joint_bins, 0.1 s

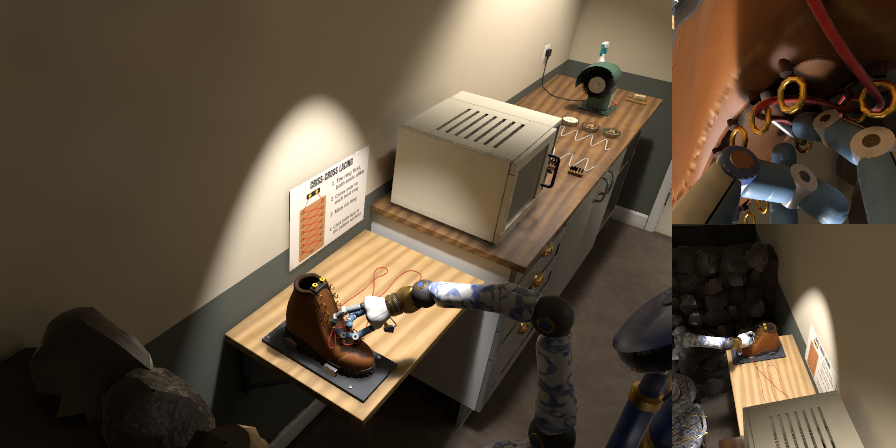R joints 33 10 27 103 67 31 -158, 650 47 934, 77 44 -47, -33 90 30, 24, tips 0 29 102, 13 8 147, -13 8 147. Torso joints 257. Base. Camera 121 1125 2038, 38 -75 -54, -87 -48 5

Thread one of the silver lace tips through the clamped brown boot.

128 128 128 128 128 128 128 42 128 128 128 128 128 128 128 128 128 128 128 128 128
